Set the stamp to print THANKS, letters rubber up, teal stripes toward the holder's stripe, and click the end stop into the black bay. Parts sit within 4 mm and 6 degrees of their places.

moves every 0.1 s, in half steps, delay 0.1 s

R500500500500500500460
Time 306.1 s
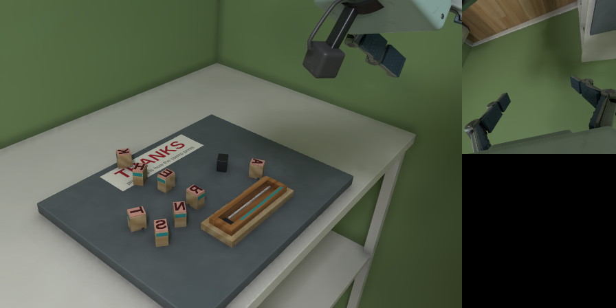C533 R562545360575559531444532576138e560450291

R495502501502502504460
R485506503507504508460
R468514507513510517460
R449520512522516526460
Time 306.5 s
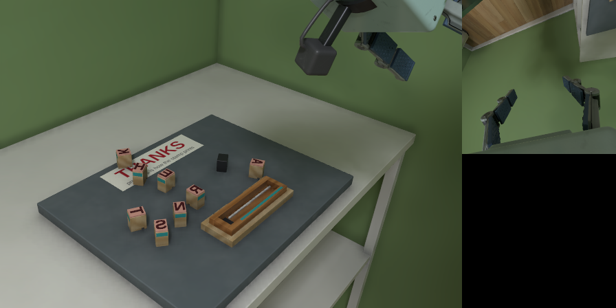C533 R559545361573561531444527579105e560450291

R429528519529524535460
R416534521532530544473
R405540524536534550500
R405542524533536551500
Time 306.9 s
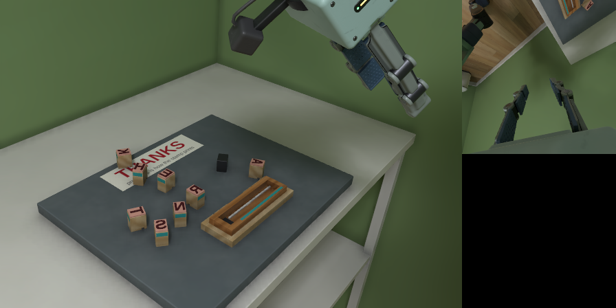C533 R543552365560573533459493591056e557452295

R404546523530540552500
R404548523528542553500
R405548524525540553500
R405552524522542554500
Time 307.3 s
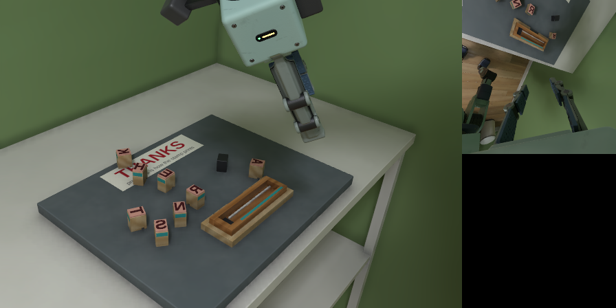C533 R522562370540585535497463593056e552455300

R406554523519544552500
R406556523516544553500
R402560522512546555500
R404562523510546554500
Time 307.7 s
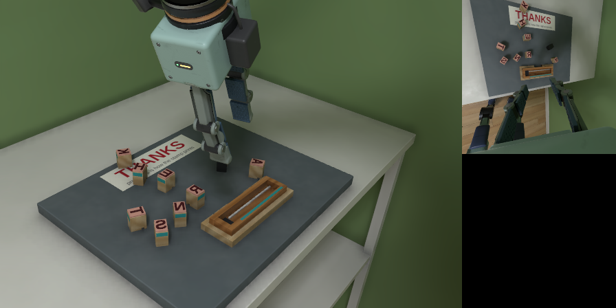C533 R501574375518591536544459580056e546459305

R405564524506544554500
R405566522503544555500
R417558520500540548500
R430548518499534541500
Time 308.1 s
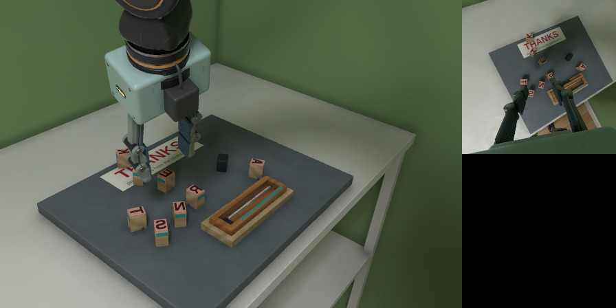C533 R480589380495593537580482557056e538466311

R449534512498526531500
R468522507498516520500
R485510505501506510500
hold
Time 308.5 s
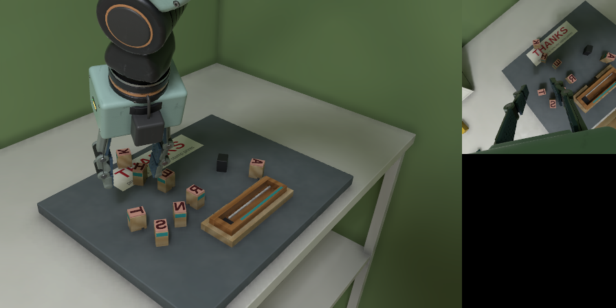C533 R470595383484591538591499541056e531472314

R500502500499500502500
hold
hold
R499504497500500500482
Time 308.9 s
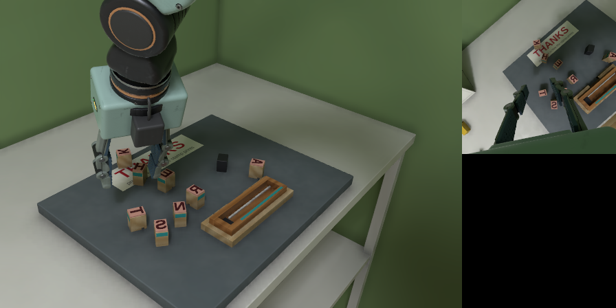C533 R470595383483591538591500541056e531472315

R501516494
R506528490
R506534490
R506534490
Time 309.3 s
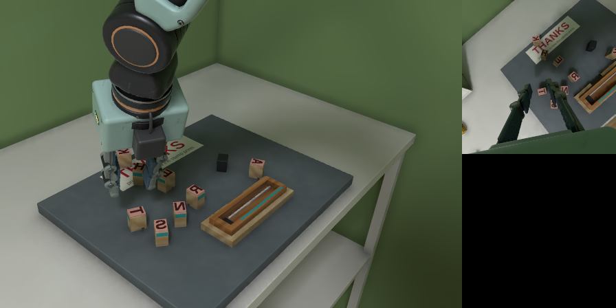C533 R471600381483591538591500541038e530473314

R504536493
R499536497
R500528500
R498520499
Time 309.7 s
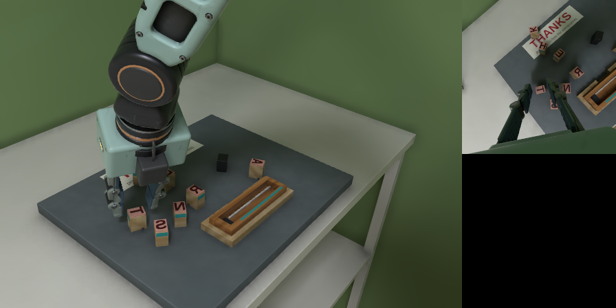C533 R471608380483591538591500541038e525476314

R500512500
R500508500
hold
R500500500
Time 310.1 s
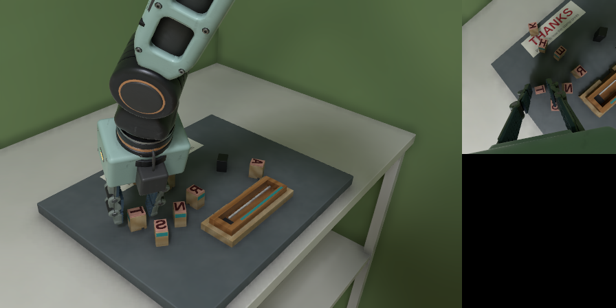C533 R471610380483591538591500541038e523478315

hold
hold
R500500500500500500462
hold
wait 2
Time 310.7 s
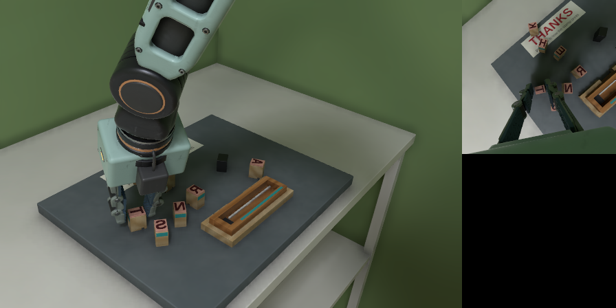C533 R471610380483591538591500541026e523478315

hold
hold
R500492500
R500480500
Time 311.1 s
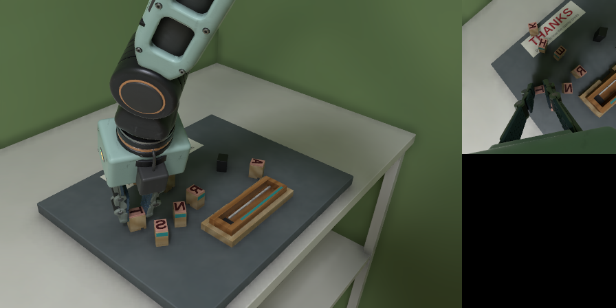C533 R471610380483591538591500541023e523478315

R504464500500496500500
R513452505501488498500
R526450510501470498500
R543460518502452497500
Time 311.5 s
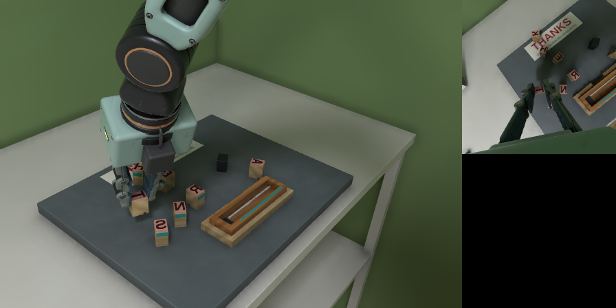C533 R473601381481591538588499548024e528474314

R556474523502438497500
R560486525504430498500e632502571
R561492526504428498500e631516568
R561496523504428498500e639534568
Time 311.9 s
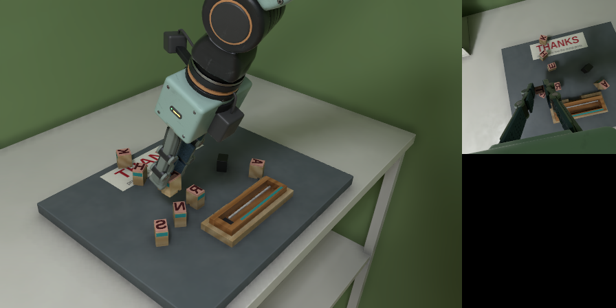C533 R485596385468590528557495582023e553470326

R561496526504428500500
R563498527504428500500
R573498530507418500500
R579500531508410502500
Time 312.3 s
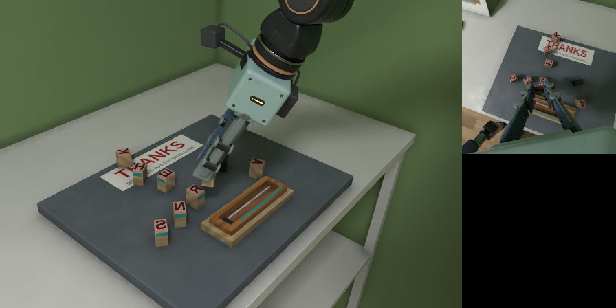C533 R499595391458590510504491599023e583480339

R582502533507410504500
R582504531506412501500
R565508523504426500500
R550510517503440502500
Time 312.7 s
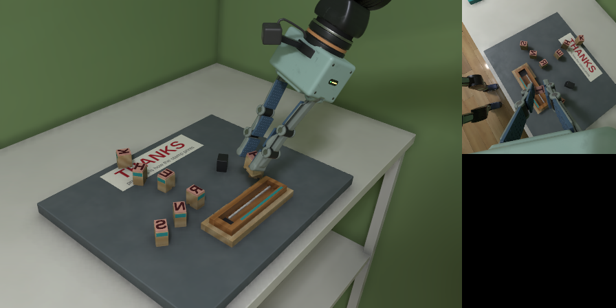C533 R516595398457589486442484580023e605502348

R532510512502460501500
R519510506503476499500
R506506501
hold
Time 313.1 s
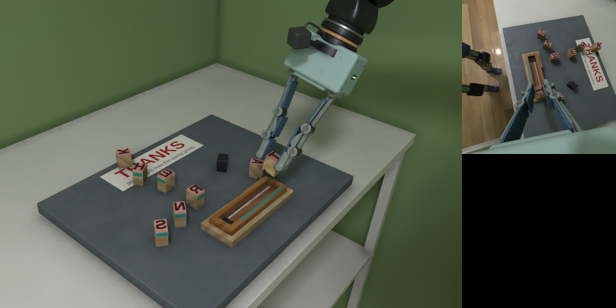C533 R522597400461589477423482562023e605511351

hold
R499512502498500499500
R498522503
R498526503
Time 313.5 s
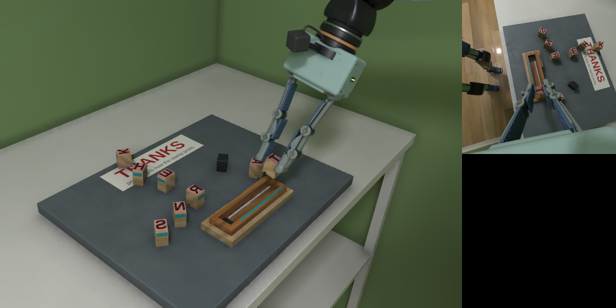C533 R522598400461589477423483562023e604512351

R501524503
R501520503
R499516502
R500510500
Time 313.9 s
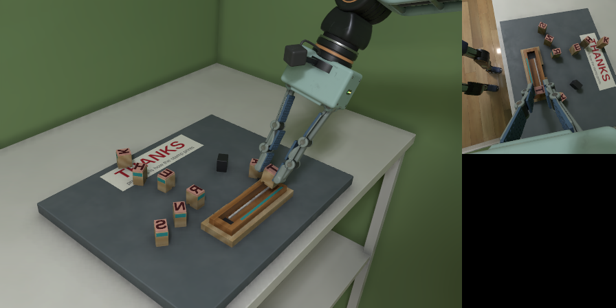C533 R522603401461589476423483562023e604515352

R503508499
R504506498498500499500
R504504498498500496500
R499504502493500489500
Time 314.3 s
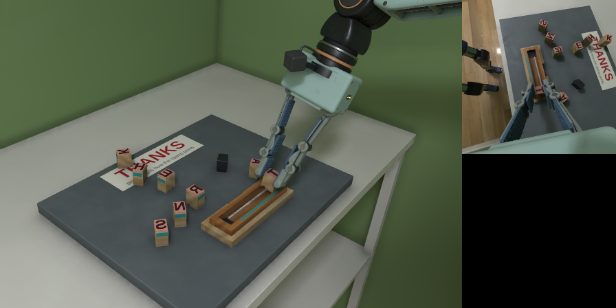C533 R522605400462589476423484562023e604516353

R497508505487500483500
R496510507487498483500
R498508508489500487500
R500506504495500493500
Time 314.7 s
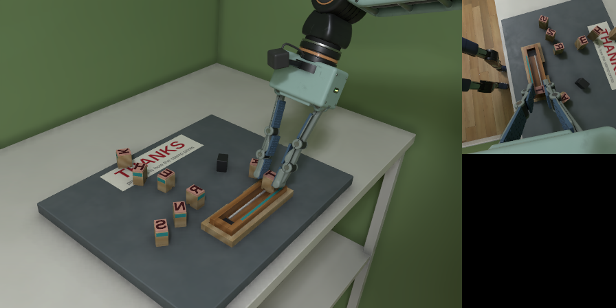C533 R522606402472590468422498562023e594518356

R501504503
R499504502500500500500
R499506502
hold
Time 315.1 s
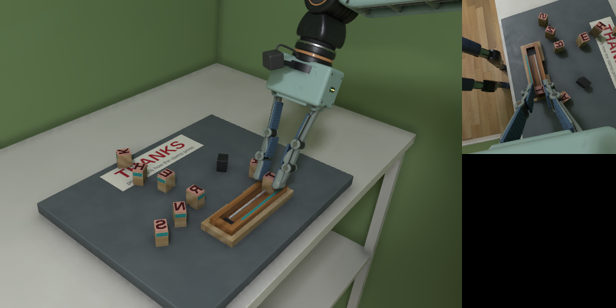C533 R522607402474590466422500562023e590520357

hold
R500504500500500500515
hold
hold
hold
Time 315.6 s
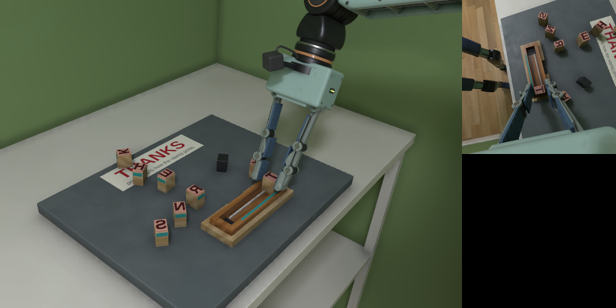C533 R522608402474590466422501562037e590520357

R500492500
R500476500
R495460501500504500500
R483452502500508500500e500480496
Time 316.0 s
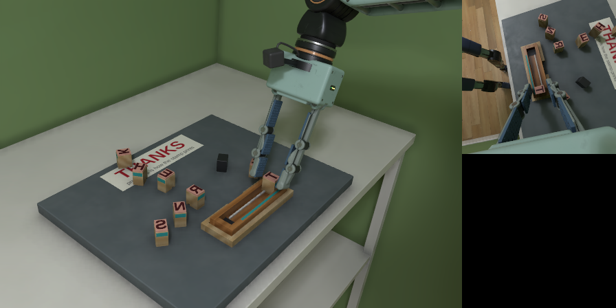C533 R522605402474590466422500562038e590518357

R466462503500516500500
R446480506499530502500
R423492509499542502500
R406498511499550502500
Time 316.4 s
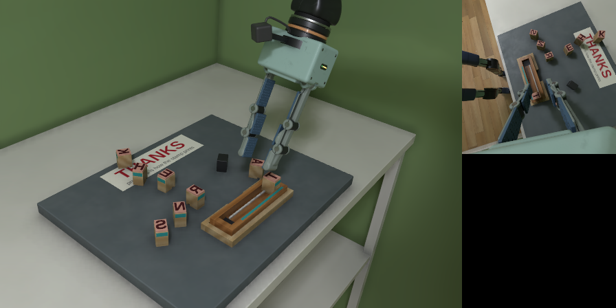C533 R514598403469590470431500572038e589514356

R396500512499554502500
R395502514501556503500
R393504515501558503500
R398506513501556503500
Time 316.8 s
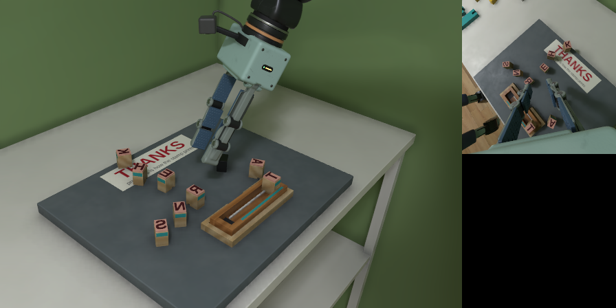C533 R493598406459590484465501594038e581511356

R405508513502552504500
R421510510503542502500
R440508507502532501500
R462508506502522501500e472498496
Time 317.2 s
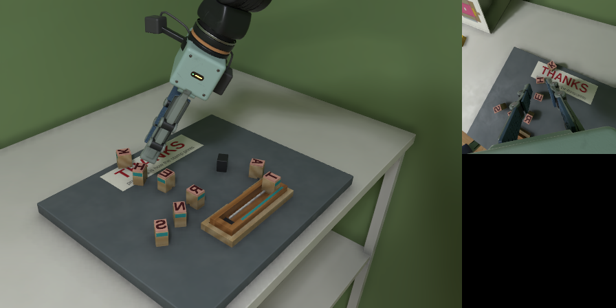C533 R472600408455589500502501600038e567507355

R482506503502512501500e489502499
R493504500e496500500
hold
hold
